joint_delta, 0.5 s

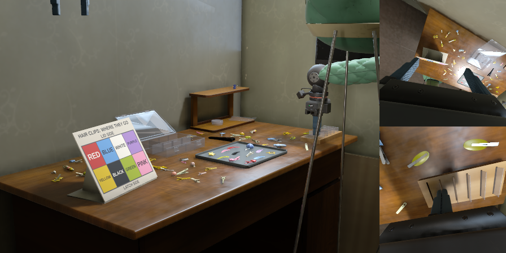R joints -36 39 27 100 47 -80 -1, 332 -749 32, 0 0 -100, -22 -97 0, 1. L joints 87 24 -87 87 -93 91 -117, 849 -6 470, 0 0 -100, 0 -100 0, 110. Torso joints 903. Base. Camera -112 1153 450, 45 -87 -20, -89 -46 0

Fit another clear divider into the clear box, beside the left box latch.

R501513511558508450542499 L500500500499500500500500 B500500500
